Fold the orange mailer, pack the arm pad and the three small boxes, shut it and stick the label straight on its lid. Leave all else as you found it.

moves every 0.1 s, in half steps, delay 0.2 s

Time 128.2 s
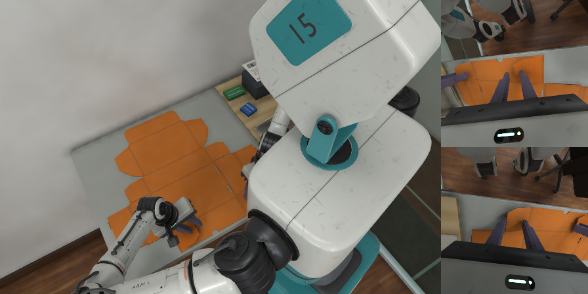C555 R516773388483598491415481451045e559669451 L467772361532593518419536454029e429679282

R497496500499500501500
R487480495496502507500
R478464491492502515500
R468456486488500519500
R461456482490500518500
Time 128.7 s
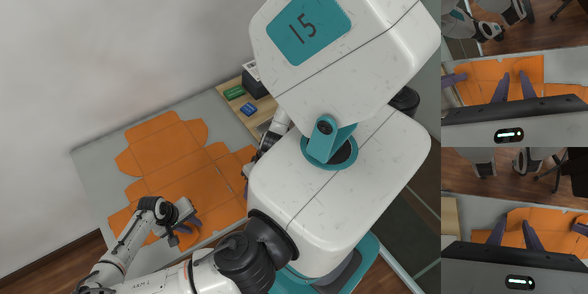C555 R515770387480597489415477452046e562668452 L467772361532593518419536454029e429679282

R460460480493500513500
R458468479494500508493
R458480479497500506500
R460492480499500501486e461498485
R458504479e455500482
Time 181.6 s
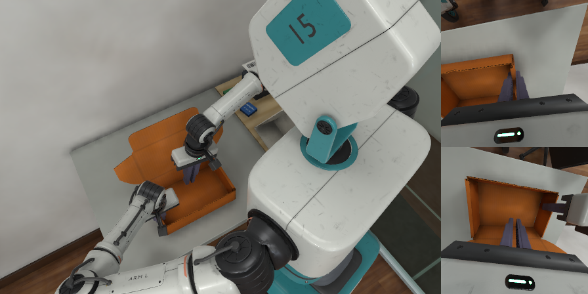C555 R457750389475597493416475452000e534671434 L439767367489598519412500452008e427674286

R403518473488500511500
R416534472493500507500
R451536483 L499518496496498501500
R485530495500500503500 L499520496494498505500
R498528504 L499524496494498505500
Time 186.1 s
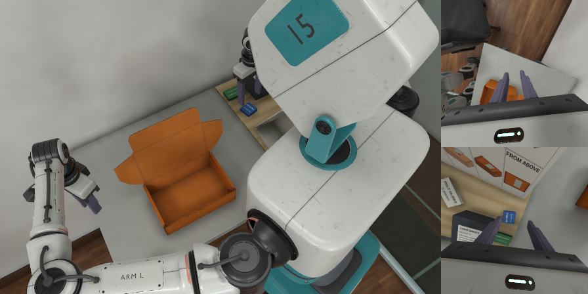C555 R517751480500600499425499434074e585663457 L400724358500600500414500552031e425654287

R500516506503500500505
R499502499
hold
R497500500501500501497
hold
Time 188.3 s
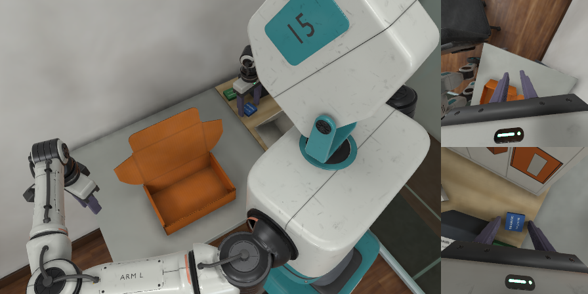C555 R517773483500600499426500432076e578673455 L400724358500600500414500552031e425654287

R500498500500500500463
hold
R500500500
hold
hold
hold
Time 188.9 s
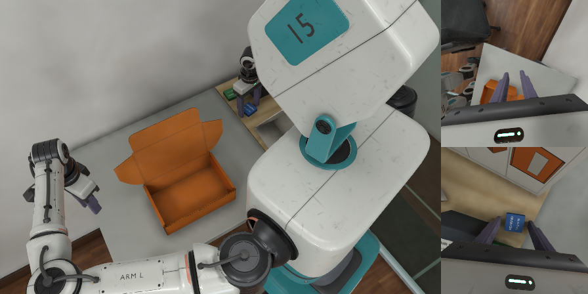C555 R517773483500600499427500432073e578673455 L400724358500600500414500552031e425654287

hold
hold
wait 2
R499468496
R498438483
R493430452500504500500
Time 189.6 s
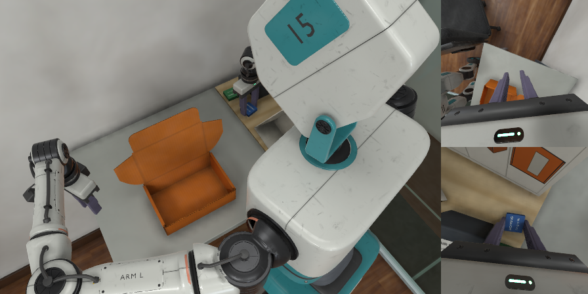C555 R517771482500600499427500432049e580672456 L400724358500600500414500552031e425654287

R490438416500506500500
R489444398500506500500
R489452389499506499500
R487454386497506497500
R484454386499506499500e482480501
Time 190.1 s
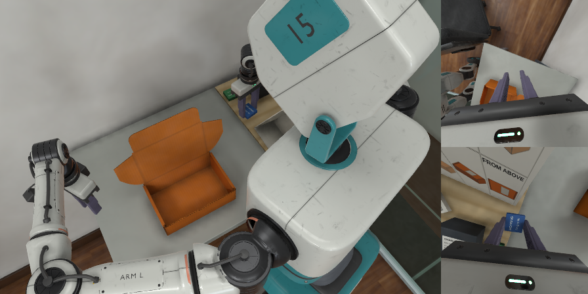C555 R514754460500600501423500436049e586663457 L400724358500600500414500552031e425654287

R482456385497506500500e473478501
R479460385497506500500
R467470389499508499500
R448482395499508499500
R431496403497506500500
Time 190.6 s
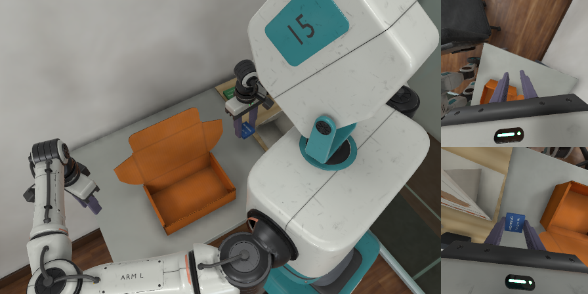C555 R508742429500600501419501441049e576659457 L400724358500600500414500552031e425654287

R419506411499506501500
R411514417499506501500
R408518422499506501500
R406520426500506503500
R406522426500506503500
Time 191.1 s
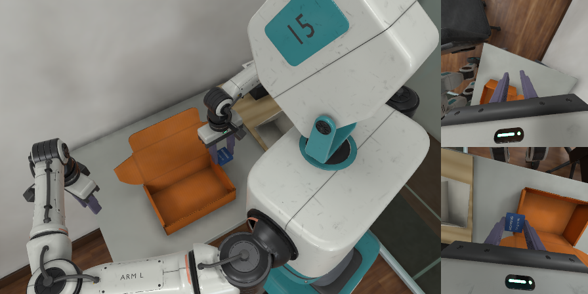C555 R486744404501600499416501446049e547663445 L400724358500600500414500552031e425654287

R409530429501506501500
R420542438501506501500
R449564463
R479584487
R496592501
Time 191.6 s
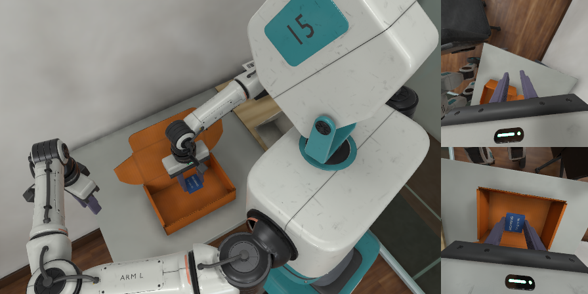C555 R465755386502600500413502451049e526671424 L400724357500600500414500552031e425654287

R501588504500500503500
R500566503
R499538501501500501514
R500516503501500501508
hold
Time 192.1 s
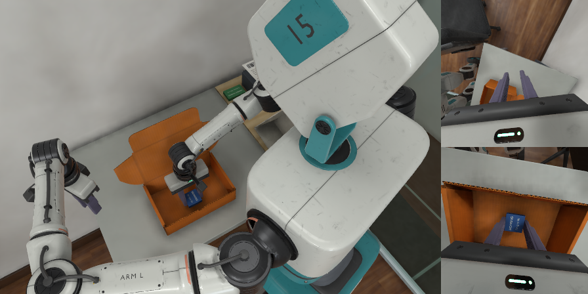C555 R464775386501600500413501451049e526682419 L400724358500600500414500552031e425654287

hold
R500500500
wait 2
R500444500
R503392503
R518384519
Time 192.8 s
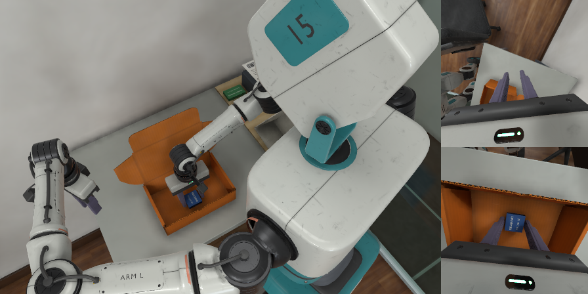C555 R464774386500600500413500451057e527679421 L400724358500600500414500552031e425654287

R540402537499500499500
R565434560
R585462579497500497500
R594474588
R594476588
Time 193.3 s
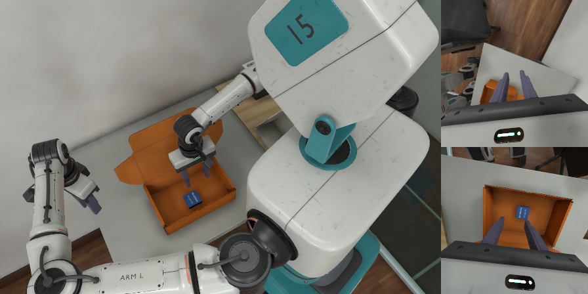C555 R475749396499600500413499451057e539666439 L400724358500600500414500552031e425654287

R594478588499500499500
R592478592
R586480597
R579482604501500499500e601476526
R569486611504500499500
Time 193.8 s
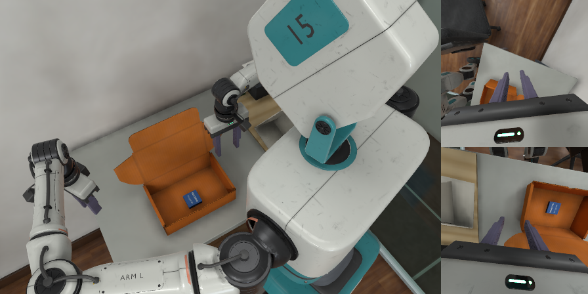C555 R499742421499600498413498450057e570661455 L400724358500600500414500552031e425654287

R562492612506504500505
R564498612506514500500
R570502610503524500511
R576508601501534501500
R580512597500542500519e577496488
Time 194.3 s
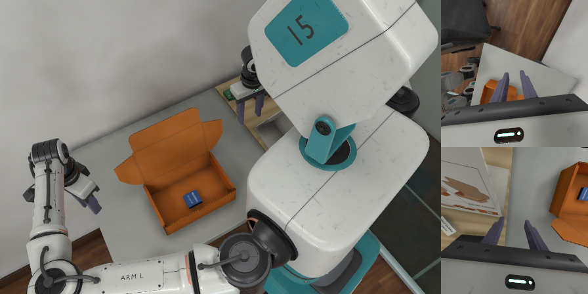C555 R518740452498600502410499457057e595658458 L400724358500600500414500552031e425654287

R585514596500546500500e564496486
R586514595500546500507
R586516592500548500500
R585514593500548500512
R585516593500546500500
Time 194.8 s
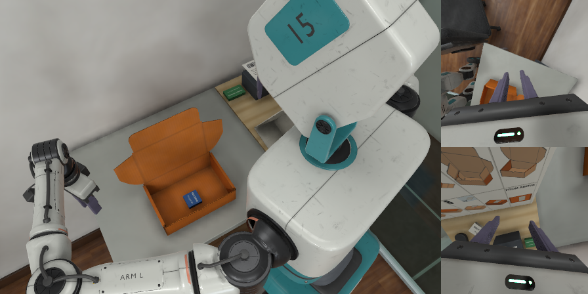C555 R541743479498600501400498497083e613658454 L400724358500600500414500552031e425654287

R585518593499544499521
R586522592497542497500
R581522583499536496500
R548514551500522497500
R514504517
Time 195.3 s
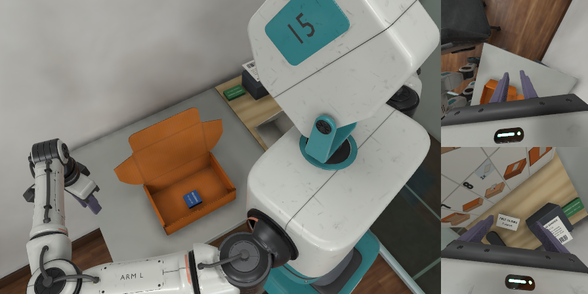C555 R565749505499600499408499539116e615661453 L400724358500600500414500552031e425654287

hold
R499498499
R501500499
R507500499 L501500504 B500500502
R513500496 L504500504500502500500 B502500506
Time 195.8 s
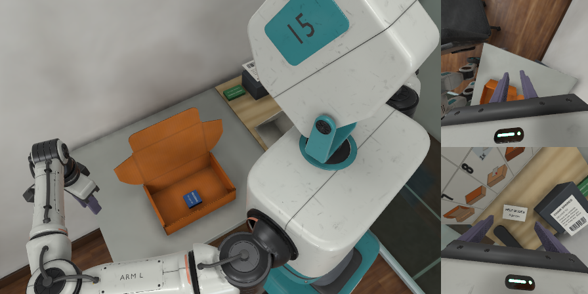C555 R569750509500600500411500545116e615661453 L400724358500600500414500552031e425654287

R516500493500502500500 L507500504 B504500510
R519500491500504500500 L510502507500502500500 B505500513
R529500490500504500500 L512502510500504500500 B506500516
R539500487500504500500 L513500515500506500500 B507500519
R545500488500506500500 L516500521500506500500 B507500520
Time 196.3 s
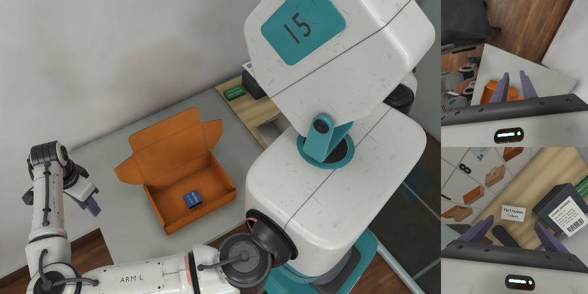C555 R566750509500600500410500543116e614660455 L400725355500600500414500550031e425654284

R549500487499506498500 L518500524500506500500 B507500520
R554500487499506498500 L517500527500506500500 B507500520
R556500487500508500500 L515500529500508500500 B507500519
R553500487500508500500 L515500529500508500500 B506500516
R549500489500506500500 L513500528500506500500 B505500513
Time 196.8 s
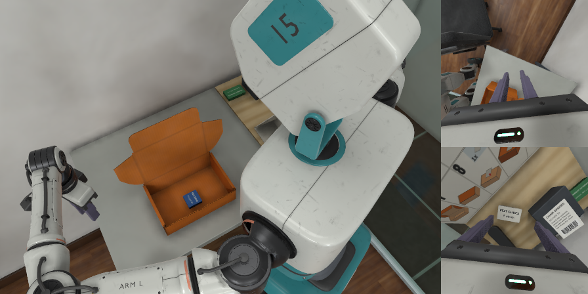C555 R563750509500600500409500541116e612659458 L399725353500600500413500549031e425654282

R541500492500506500500 L509500526500504500500 B503501510
R533500494 L506500523500504500500 B502501506
R524500496500504500500 L505500518500504500500
R520500498 L505500518500504500500
R517502500498502501500 L503500515
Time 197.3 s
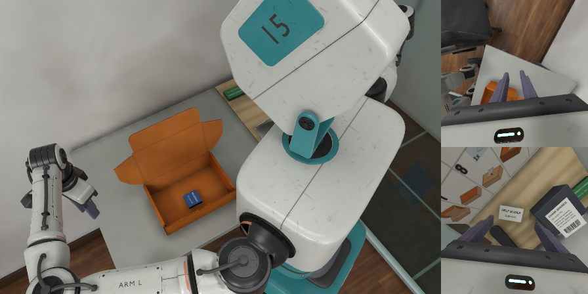C555 R566749509500600500410500543116e615657456 L399725355500600500413500550031e424655285

R509500499
L499500503
hold
hold
R500506500
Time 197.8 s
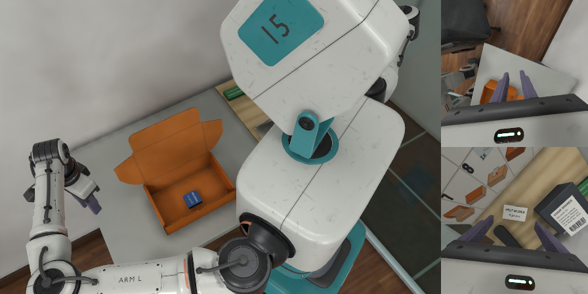C555 R569750509500600500410500544116e616657455 L400724358500600500414500551031e424655287

R499540498
R499576498
R499590498
R499588496502502499500
R499562498
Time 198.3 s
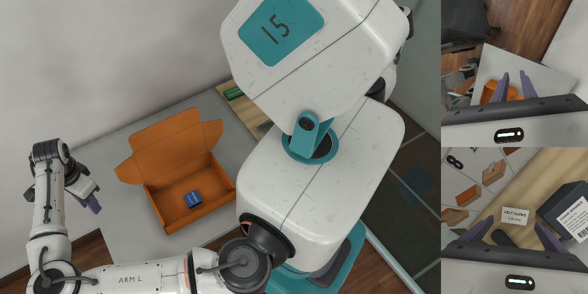C555 R569764508500600499410500544116e611660458 L400724358500600500414500551031e424655287

R500534500
R500514500
hold
hold
R500500500500500500464
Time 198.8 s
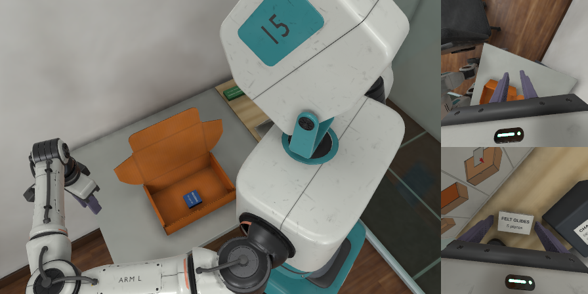C555 R569773508500600500411500545116e608663460 L400724358500600500414500551031e424655287

hold
hold
hold
hold
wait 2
R500500500500500500492
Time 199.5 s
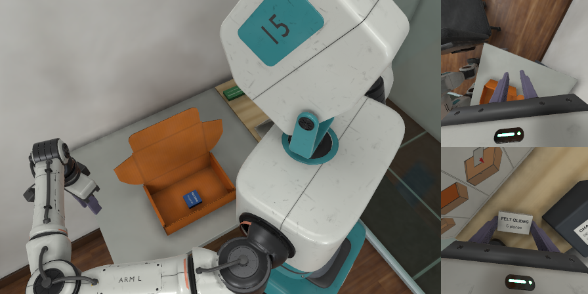C555 R569773508500600500411500545088e608663460 L400724358500600500414500551031e424655287

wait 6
R498468497
R491438487500502500500
R475430457500508500500
R458436429498512501500
R443442418498514501500
R432446416497516499500
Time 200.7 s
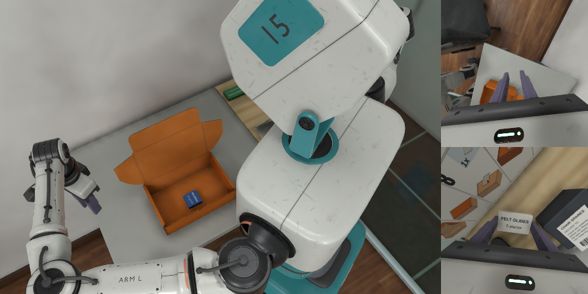C555 R564759499500600501413499550088e616658456 L400724358500600500414500551031e424655287

R425446420497514499500
R420446426497512499500
R418446428499512498500
R417446429500512500500
R417446429498512501500e449498528
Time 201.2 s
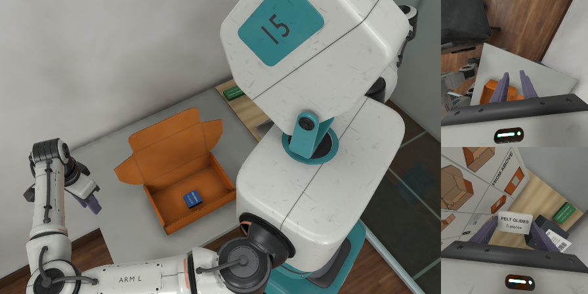C555 R541742475500600501421500562088e613657457 L400724358500600500414500551031e424655287

R418446428498514501500e440492529
R422448425498514501500e431498526
R424456419498512501500e425498525
R434468407500512500500
R444478398500514500500
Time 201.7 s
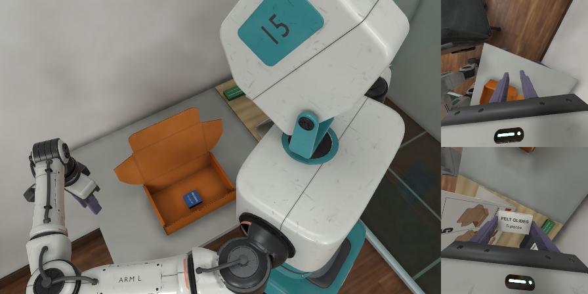C555 R521729456500600500429500570088e595657465 L400724358500600500414500551031e424654287

R457492391498514501500
R465504386498514501500
R465516386497514499500e407508503
R459526392497514499500
R446536404498514501500
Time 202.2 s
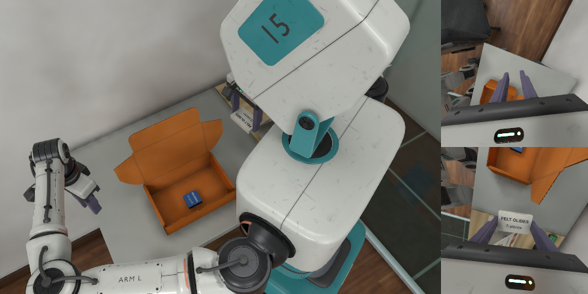C555 R509728426500600501439500579088e571658467 L400724358500600500414500551031e424655287

R434546415498512501500
R422556430498510501500
R415564444499510503500
R418572455499510503500
R428578467499508503500
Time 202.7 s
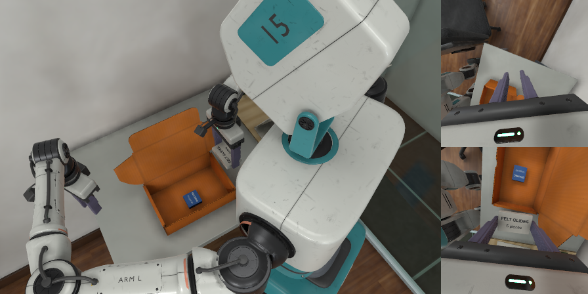C555 R490742404501600500448500585088e540668458 L400724358500600500414500551031e424654287

R456584482
R482590495
R495592503e500540486
R499588506e503536486
R499564503
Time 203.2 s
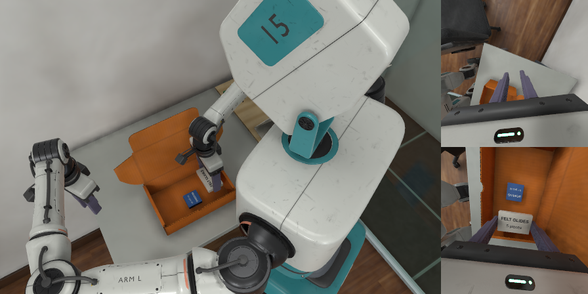C555 R479765398501600500451500587088e531680449 L400724358500600500414500551031e424655287

R501538502501500502514
R501518502500500500510
hold
hold
hold
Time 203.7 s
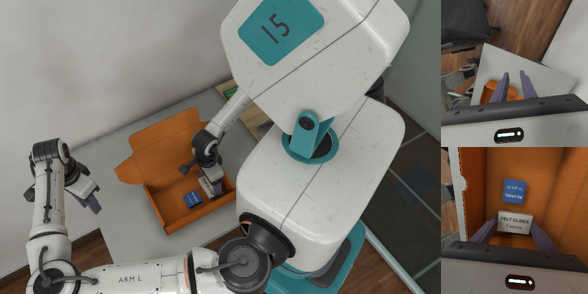C555 R479775398500600500451500587098e531685447 L400724358500600500414500551031e424654287

hold
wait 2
R500444500
R501390502500500500493
R511378509
R531392520500500500476
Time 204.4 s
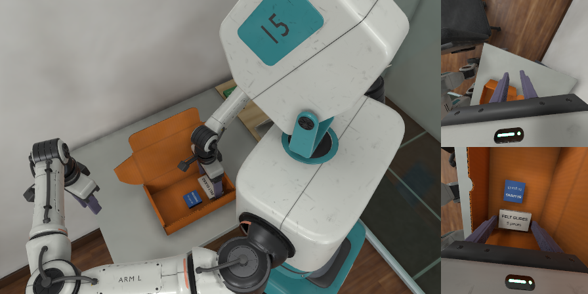C555 R479763399500600500451500587098e532679450 L400724358500600500414500551031e424654287

R564426543
R592464566499500498463
R598484578
R588492585501498497500
R563498598e607476525
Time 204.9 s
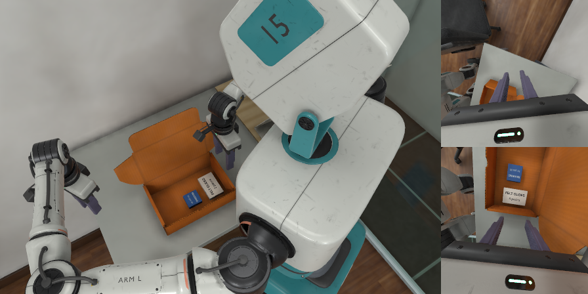C555 R497746412499600500451500587061e553669463 L400724358500600500414500551031e424655287

R539502609e593474516
R519504618
R505506620500502500505
R495504620
R493504619502502499507
